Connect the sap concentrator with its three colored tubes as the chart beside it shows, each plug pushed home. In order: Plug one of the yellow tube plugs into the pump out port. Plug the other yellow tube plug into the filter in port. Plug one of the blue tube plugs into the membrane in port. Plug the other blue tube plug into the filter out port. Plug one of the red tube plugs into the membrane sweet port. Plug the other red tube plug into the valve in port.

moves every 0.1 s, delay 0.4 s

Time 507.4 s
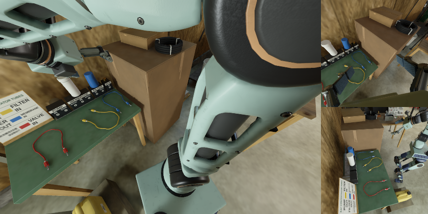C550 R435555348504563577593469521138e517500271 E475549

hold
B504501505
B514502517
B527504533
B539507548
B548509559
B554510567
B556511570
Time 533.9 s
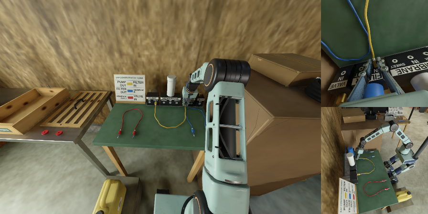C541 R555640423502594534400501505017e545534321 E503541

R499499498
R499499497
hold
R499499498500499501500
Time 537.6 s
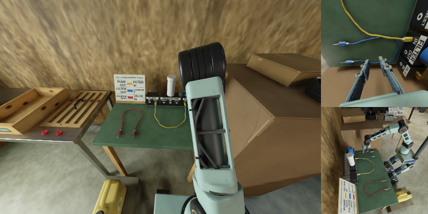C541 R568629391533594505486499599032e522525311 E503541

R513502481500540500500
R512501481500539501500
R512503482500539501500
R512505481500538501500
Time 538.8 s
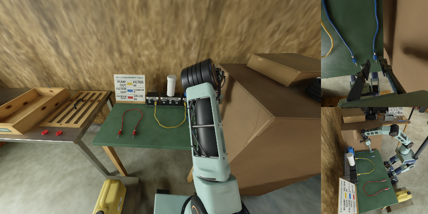C541 R582634368502595469600500505032e529537324 E503541

hold
R501506497500501500500
R501514493
R501523492500501500500
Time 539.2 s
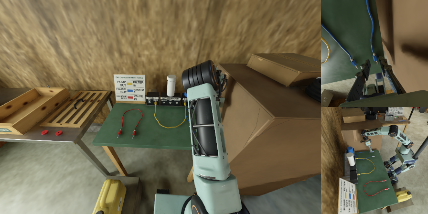C541 R583637367499595469600500496032e531539325 E503541

R501527492500501500500
R501523495
R500515499
R500507500
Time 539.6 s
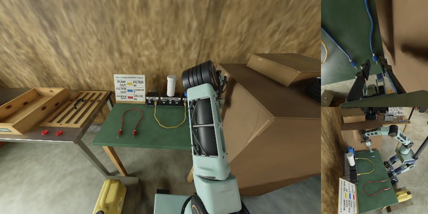C541 R583640365499595469600500495032e531539325 E503541

R500504500500500500468
hold
R499504500
R497504500
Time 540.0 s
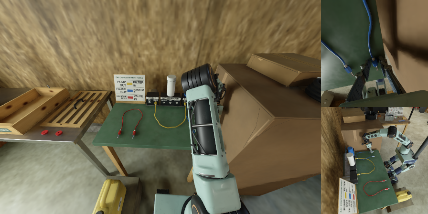C541 R584649363499595469600500495032e531542328 E503541

hold
hold
hold
hold
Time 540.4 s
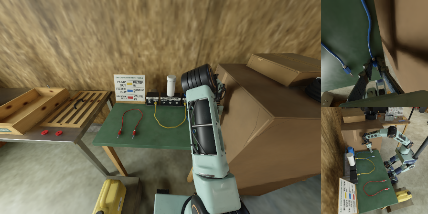C541 R584649363499595469600499494018e531542328 E503541

R496491500500499501500
R495478501500497501500
R495466503500493500500
R492463505500487500500
R486467508500479500500
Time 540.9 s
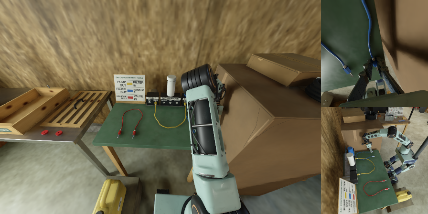C541 R584649363499595469600499494017e531542328 E503541

R481474511499473500500
R477482514499467500500
R475491515500463500500
R474497515500461500500
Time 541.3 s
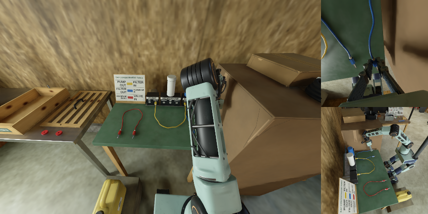C541 R581637365502595470600500506017e528536323 E503541

R474500516501462500500
R474501516501462500500
R473501516501461500500
R473501516500462500500
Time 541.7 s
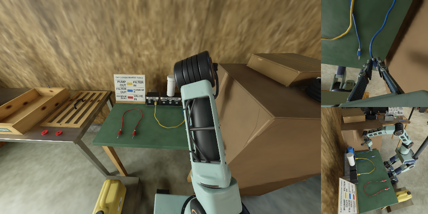C541 R572629370516595473586500551017e522530317 E503541

R473501517500462500500
R473501517501461501500
R474501516501462501500
R473500516501462500500
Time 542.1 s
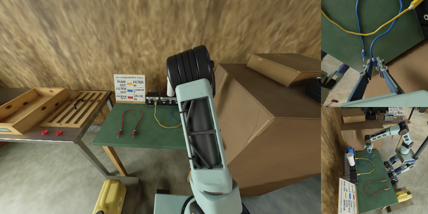C541 R561629378528595487543500590017e516526310 E503541

R472501516500461500500
R472501516500461500500
R474501517500462501500
R473501517500461501500
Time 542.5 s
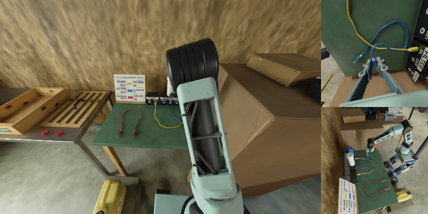C541 R549629385531595504487500599017e515522305 E503541

R473502517501461501500
R474505518501463501500
R476509519500466501500
R480515521500472500500
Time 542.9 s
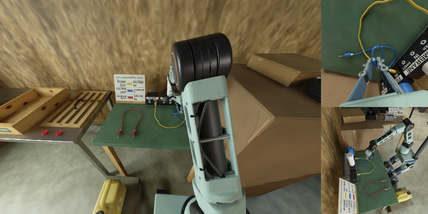C541 R537630392524595520434501575017e518519302 E503541

R485518522500479501500
R491517520501486501500
R496514517501492500500
R498508511500497500500
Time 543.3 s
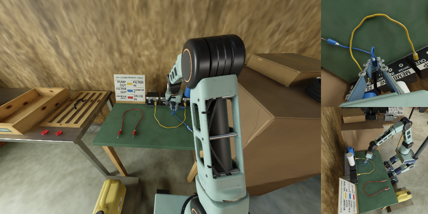C541 R526632401510595530404500529017e524520304 E503541

R499504506
hold
R500501500
hold
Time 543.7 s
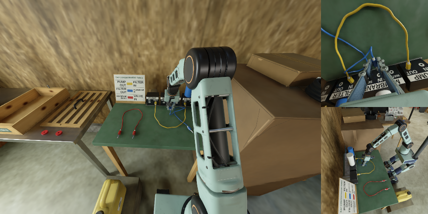C541 R522639409502595531400500507017e527526313 E503541

hold
R500500500
hold
hold
hold
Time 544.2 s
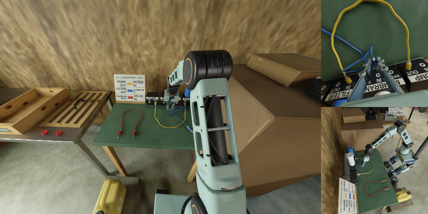C541 R522641411502595531400500506017e527527314 E503541

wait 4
R501499504
R502499509
R502499512
R502499513
R502500512
R501500510
R500500508
R500500506
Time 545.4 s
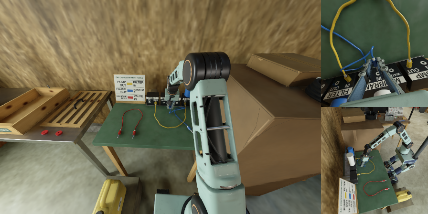C541 R522640414502595530400500506017e527529316 E503541

R500499505
hold
hold
hold
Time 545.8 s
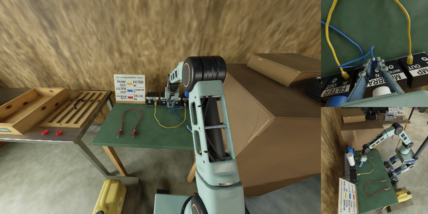C541 R523640418502595530400500506017e528532319 E503541

R500499506
R500499511501500500500
R501499512502500500500
R501499513
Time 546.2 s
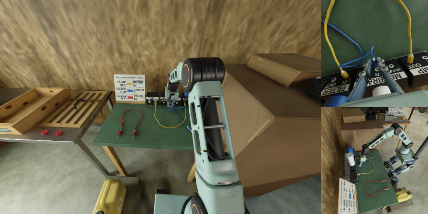C541 R523640419502595530400501506017e528532320 E503541

R501499513
R501499516
R501499517
R501499516
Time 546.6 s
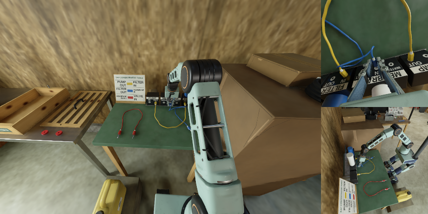C541 R523640422503595530400501507017e527534322 E503541

R500499512
R500498511
hold
R500498511504500501500
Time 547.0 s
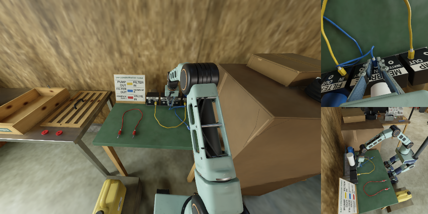C541 R524640425503596528400501507017e528538325 E503541

hold
hold
R500498508
R500499505503500500500
R500499501
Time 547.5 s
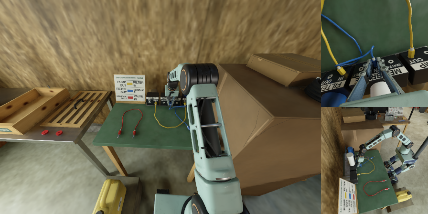C541 R524640426502596529400500507017e528538325 E503541

R500499499502500500500
R500499498
hold
hold
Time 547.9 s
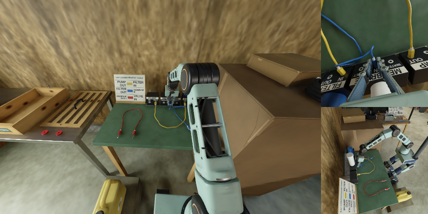C541 R524640425502596529400500507017e528537324 E503541

R500499498500500500515
hold
R500499499
hold
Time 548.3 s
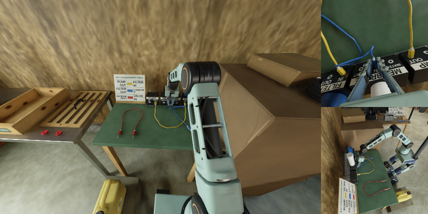C541 R524641425502595531400500507017e528536323 E503541

hold
hold
R500491492500501500500
R501482484500504500500
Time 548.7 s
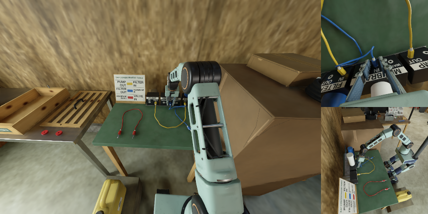C541 R524640424502595531400500507032e528536323 E503541

R503477478500510500500
R506480476500516500500
R508484474499523500500
R511489475499530500500
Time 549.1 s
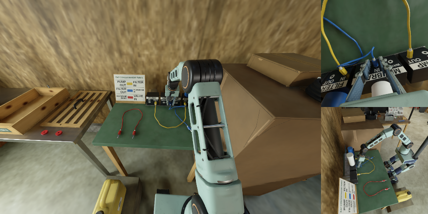C541 R524638422502595531400500508032e528534321 E503541

R512495477499535499500
R513499479499537499500
R514501480499537499500
R515502480499537500500
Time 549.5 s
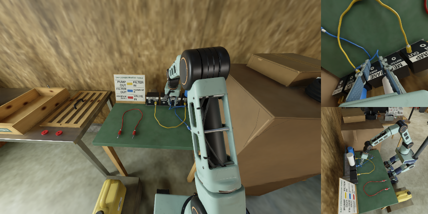C541 R527629410512595529409499541032e522524310 E503541

R514501480499538500500
R514501480499538500500
R513501480499538500500
R514501480499537499500
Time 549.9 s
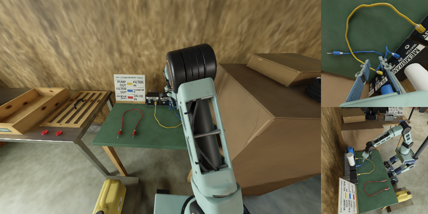C541 R532629402524595519439500579032e515524308 E503541

R513501480499538499500
R513502480499538500500
R513501481499537500500
R513501480499537500500
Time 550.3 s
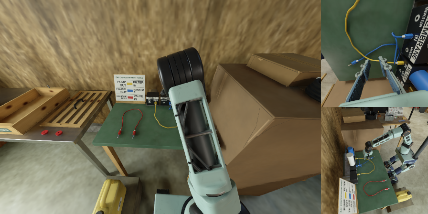C541 R538629393530595503491500600032e511527310 E503541

R513503480500538500500
R513505481500537500500
R512508482499534500500
R510512484499530500500
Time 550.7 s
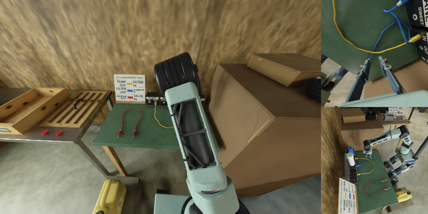C541 R544629383526595484552500585032e510531314 E503541

R508513488499523500500
R506512492500515500500
R503509496500508500500
R501506498500504500500
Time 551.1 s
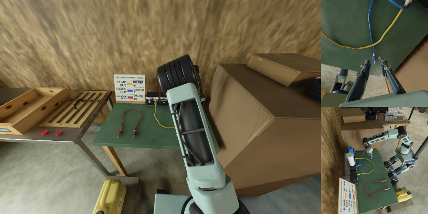C541 R549632376516595474585500553032e511532316 E503541

R500503499
hold
hold
hold
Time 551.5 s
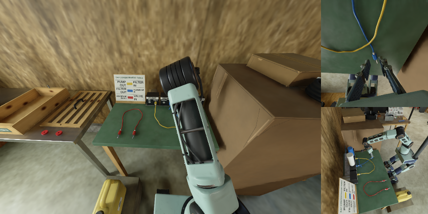C541 R551637373510595471594500534032e513535319 E503541

R501506498500498500500
R502513496500497500500
R503522495500497500500
R503526495500497500500
R502522497
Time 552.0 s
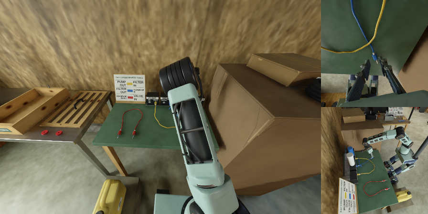C541 R551637373510595471594500534032e513535318 E503541

R500514499
hold
hold
R500501500
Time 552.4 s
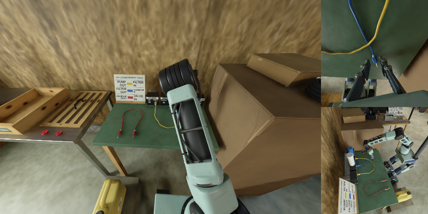C541 R552646371512595471592500538032e512537320 E503541

R500501500500500500468
hold
hold
hold
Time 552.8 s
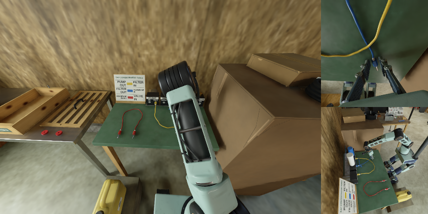C541 R552649371512595471592500538032e512538321 E503541

hold
hold
hold
hold
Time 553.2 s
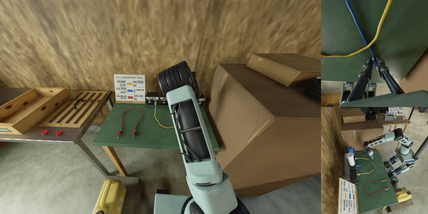C541 R552649371512595471592500538017e512538321 E503541

R502489495
R505476489
R507467483500497500500
R509463479500493500500
R512462474499487500500
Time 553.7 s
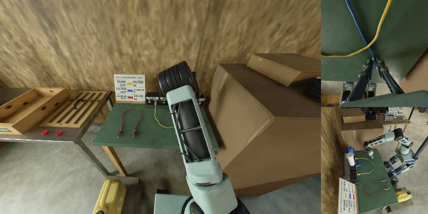C541 R552649370512595471592500539017e512538321 E503541

R515463470499481500500
R516469470499474500500
R515476473500468499500
R513485483500464499500
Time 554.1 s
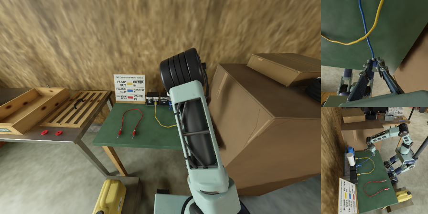C541 R555634363514595473589500545017e513528312 E503541

R511491493499462499500
R508496507499461500500
R506500517500462500500
R504503525500461500500
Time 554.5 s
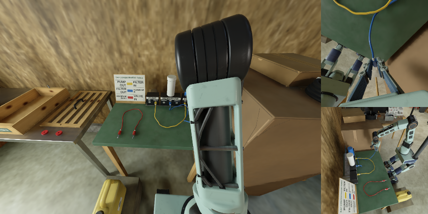C541 R561622351524595481563499578017e518514293 E503541

R502506531501461500500
R501507536501461500500
R501507538501461500500
R500508539501461501500
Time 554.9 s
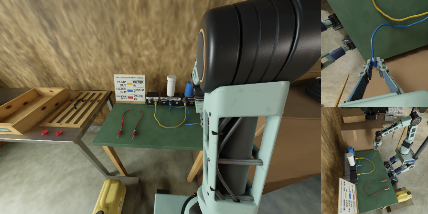C541 R565621355531595497509500600017e523509284 E503541

R500508540501460501500
R500508540501460500500
R499509541501461500500
R499512540501463501500
